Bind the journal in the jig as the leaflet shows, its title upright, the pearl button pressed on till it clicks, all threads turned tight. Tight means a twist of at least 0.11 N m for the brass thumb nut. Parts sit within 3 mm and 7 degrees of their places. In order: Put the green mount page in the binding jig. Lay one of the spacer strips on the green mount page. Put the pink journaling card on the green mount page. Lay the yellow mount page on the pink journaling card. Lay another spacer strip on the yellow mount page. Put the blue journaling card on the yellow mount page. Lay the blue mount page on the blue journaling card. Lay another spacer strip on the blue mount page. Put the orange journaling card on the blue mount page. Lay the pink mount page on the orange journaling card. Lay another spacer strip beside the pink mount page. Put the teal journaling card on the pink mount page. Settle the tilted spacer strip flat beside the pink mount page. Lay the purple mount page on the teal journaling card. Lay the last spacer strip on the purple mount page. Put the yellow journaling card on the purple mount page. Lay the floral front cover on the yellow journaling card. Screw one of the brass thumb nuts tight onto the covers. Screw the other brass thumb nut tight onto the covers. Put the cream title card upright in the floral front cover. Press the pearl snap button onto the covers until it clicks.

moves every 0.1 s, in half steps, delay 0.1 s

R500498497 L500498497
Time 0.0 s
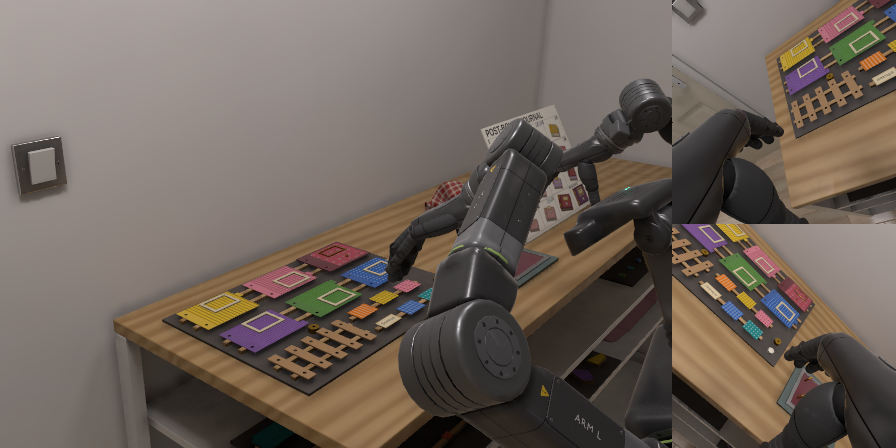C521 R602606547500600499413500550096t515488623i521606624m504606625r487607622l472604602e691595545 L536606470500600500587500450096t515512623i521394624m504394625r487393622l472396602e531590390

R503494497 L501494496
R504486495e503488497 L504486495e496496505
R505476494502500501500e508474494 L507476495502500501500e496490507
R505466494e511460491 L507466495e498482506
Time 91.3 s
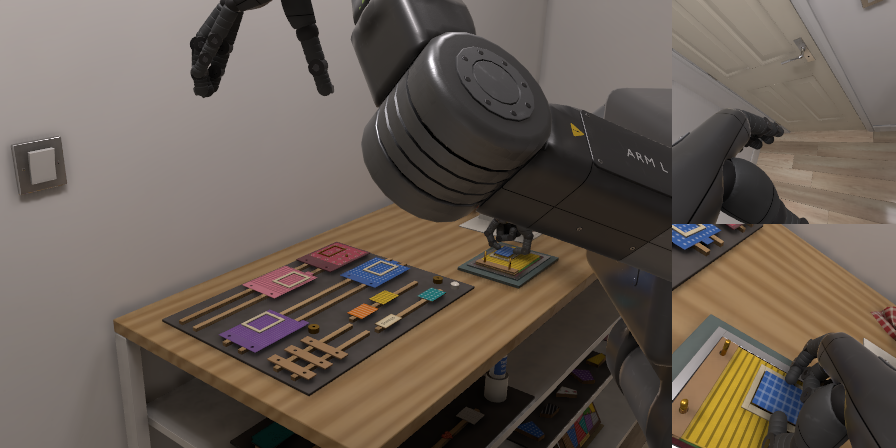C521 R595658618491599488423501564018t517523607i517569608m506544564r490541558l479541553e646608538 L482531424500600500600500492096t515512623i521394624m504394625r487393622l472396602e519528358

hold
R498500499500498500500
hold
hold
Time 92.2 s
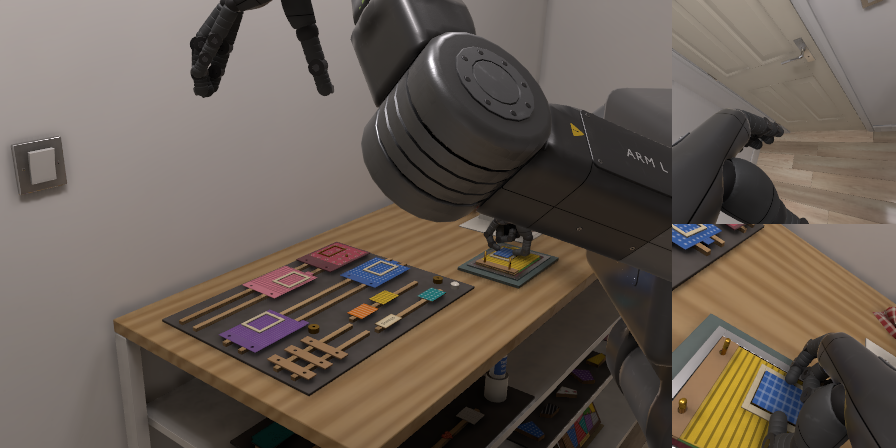C521 R595659618491599488423501563018t517523607i517569608m506544564r490541558l479541553e646608538 L482531424500600500600500492096t515512623i521394624m504394625r487393622l472396602e519528358

R498498499502502501500
hold
R498498499500500500500
hold
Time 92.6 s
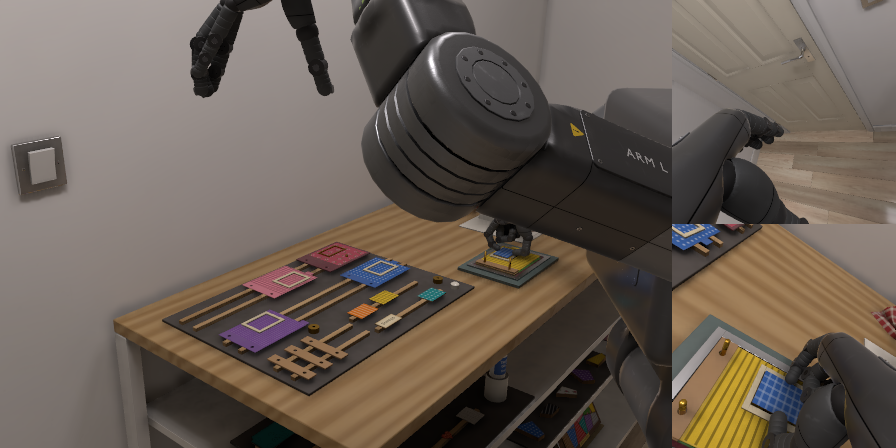C521 R595659618490599488423500564018t517523607i517569608m506544564r490541558l479541553e646608538 L482531424500600500600500492096t515512623i521394624m504394625r487393622l472396602e519528358

hold
Rt500502499i501496498r500501499
Rt500501500i500499500r500501500
Rt500499500i500501500r500499500
Rt500498500r500499500
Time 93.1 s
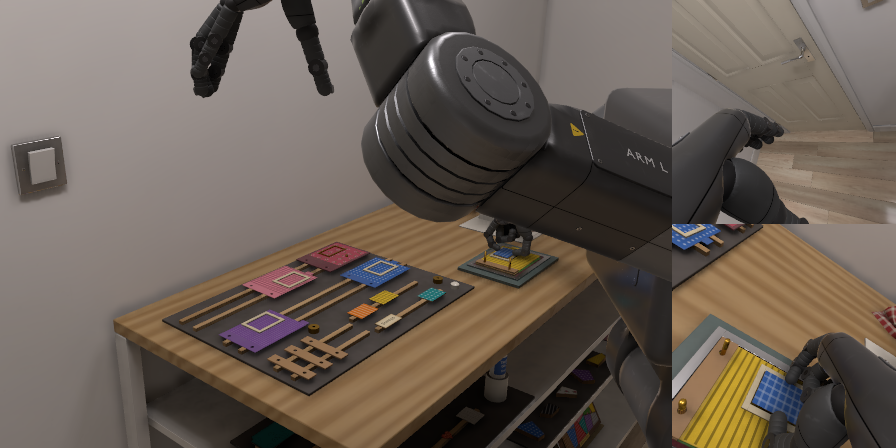C521 R595659618490599488423500564019t517523607i517569608m506544564r490542558l479541553e646608538 L482531424500600500600500492096t515512623i521394624m504394625r487393622l472396602e519528358

Rt500497500i500503500
Rt499496500i499505500m500500502r500500502l500500501
Ri499506500m500499506
Ri499504499m500499507r500501504l501498503
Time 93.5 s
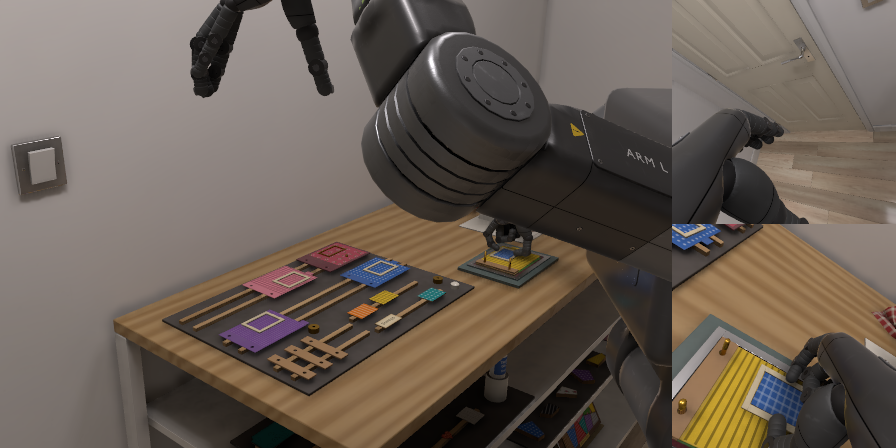C521 R595659618490599488423500564024t517519607i516573608m506544565r490541559l478541553e646608538 L482531424500600500600500492096t515512623i521394624m504394625r487393622l472396602e519528358

Ri500502499m500500506r500500504l501498503
Rm500500504l501498503
R497496497l500500502
R497486497m500500502r499500502l500500502
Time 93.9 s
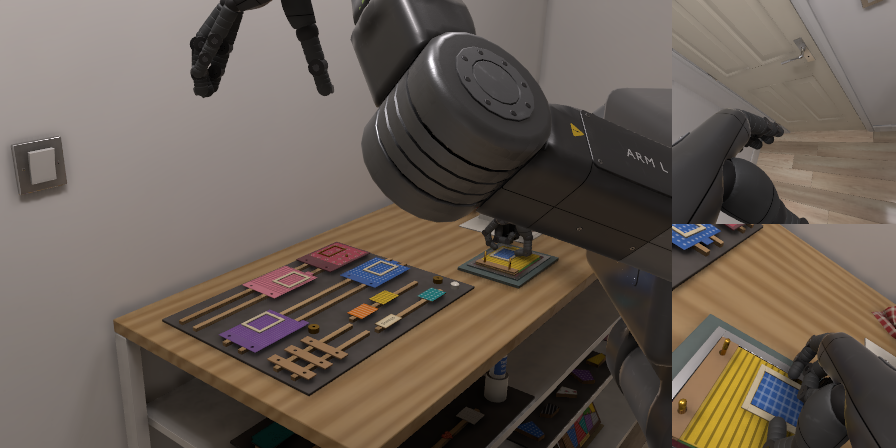C521 R595659618490599488423500564026t516518607i516576607m506543573r490541563l479538557e646608538 L482531424500600500600500492096t515512623i521394624m504394625r487393622l472396602e519528358

R498476499
R498458499r500500502l500500501
R498446499l500501501
R498452499r500499501
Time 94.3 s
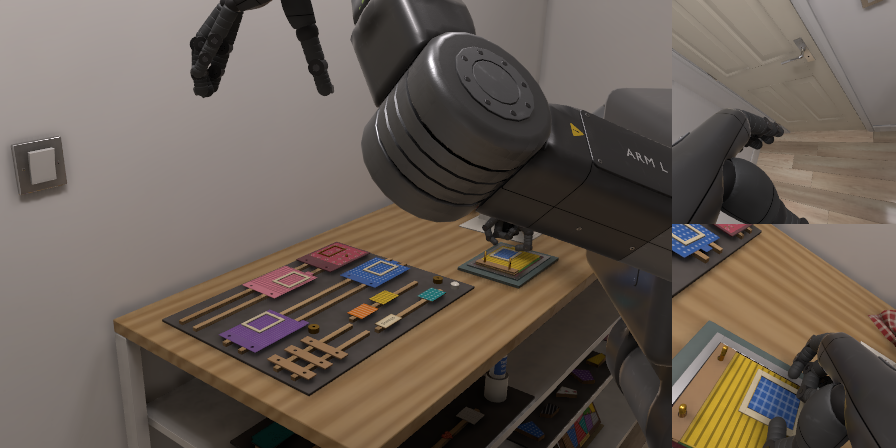C521 R594652618490599488423500564027t516518607i516576607m506543574r490541565l479539559e648606539 L482531424500600500600500492096t515512623i521394624m504394625r487393622l472396602e519528358

R498464499
hold
R498492499
hold
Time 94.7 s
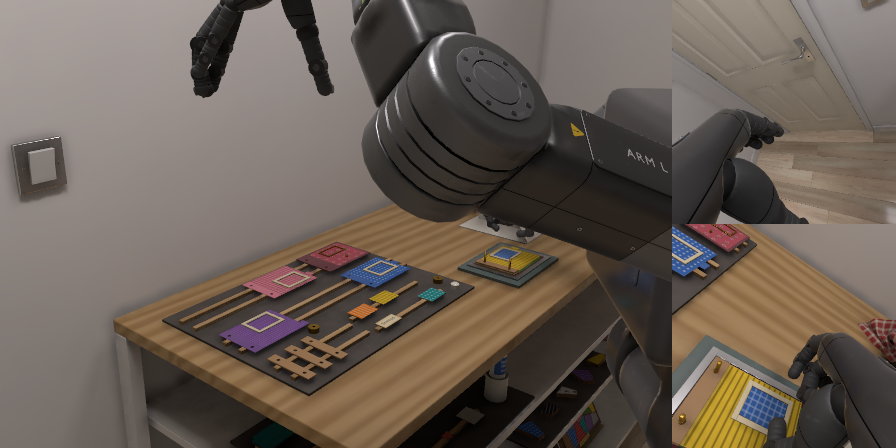C521 R594647618490599488423500564027t516518607i516576607m506543574r490540566l479539559e649604539 L482531424500600500600500492096t515512623i521394624m504394625r487393622l472396602e519528358

hold
Rt500500501i500501502
Rt501496508i500507511m499501512
Rt501486515i501518516m499510532
Rt500476515i505524513m499539546
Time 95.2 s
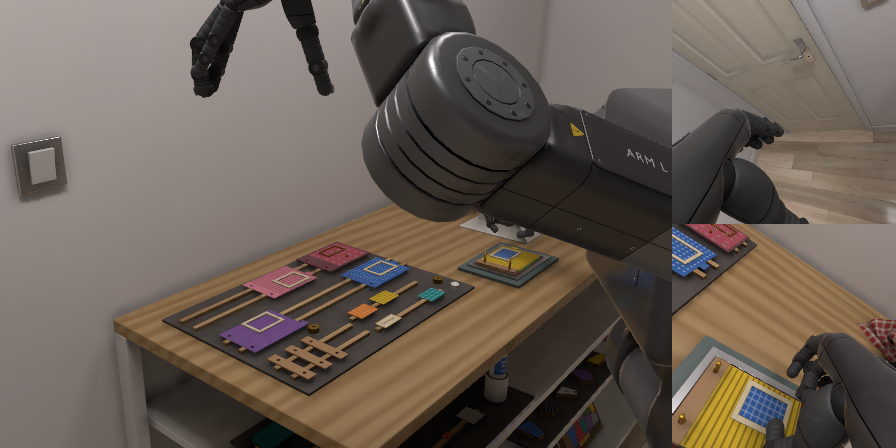C521 R595647618490599488423500564046t517509620i516591622m505548599r490540566l479539559e649604539 L482531424500600500600500492096t515512623i521394624m504394625r487393622l472396602e519528358

Rt497475507i507519505m501559536
Rt499484501i504507501m501550516
Rt499493499i503503500m501527502
hold
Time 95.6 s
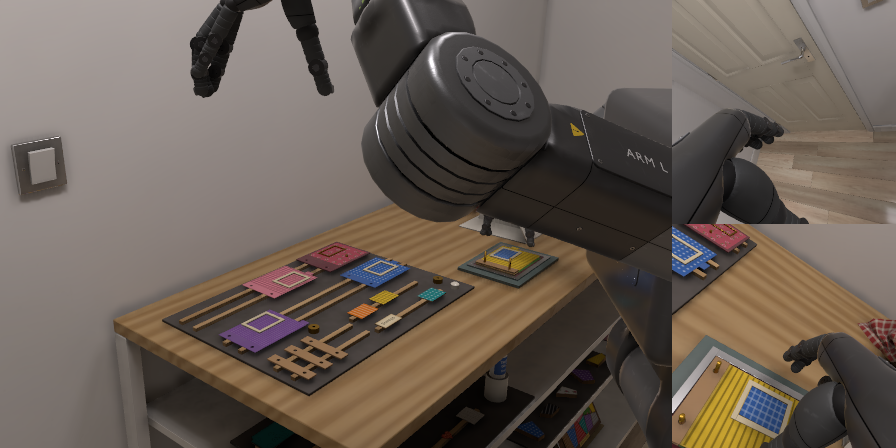C521 R595647618490599488423500564096t515488623i523604625m506605626r490540566l479539559e649604539 L482531424500600500600500492096t515512623i521394624m504394625r487393622l472396602e519528358

hold
R483496493
R462494488503500500500
R432490480504500498500
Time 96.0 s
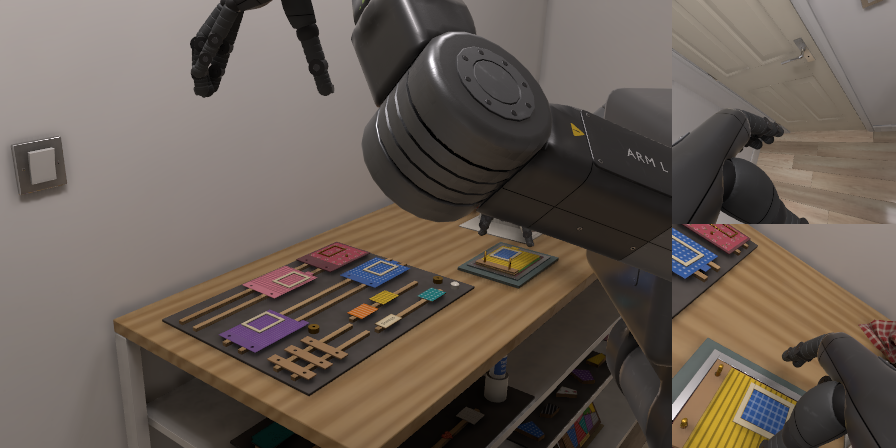C521 R591647617490599489423500564096t515488623i523604625m506606626r490540566l479539559e648605539 L482531424500600500600500492096t515512623i521394624m504394625r487393622l472396602e519528358

R409488471505500497500
R393490467505500497500
R390494468505500497500
R389496466505500497500
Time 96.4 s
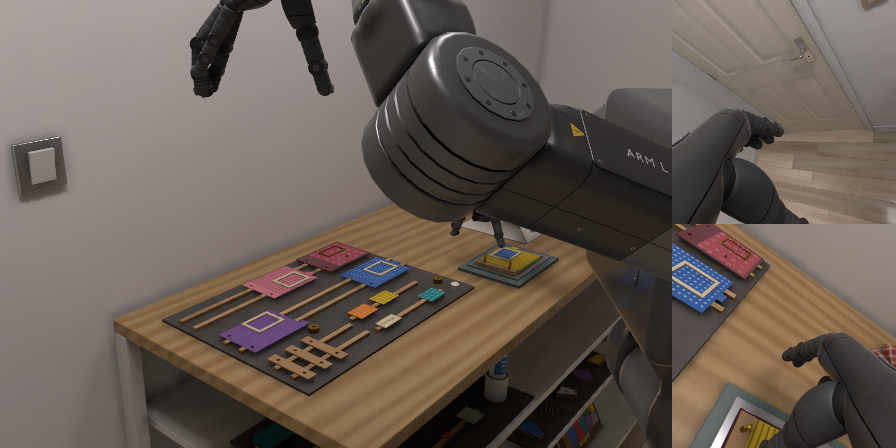C521 R568645611493599493423499564096t515488623i523604625m506606626r490540566l479539559e643607542 L482531424500600500600500492096t515512623i521394624m504394625r487393622l472396602e519528358

R389496466507500498500
R389496466507500498500
R391498466505500497500
R391504466505500497500
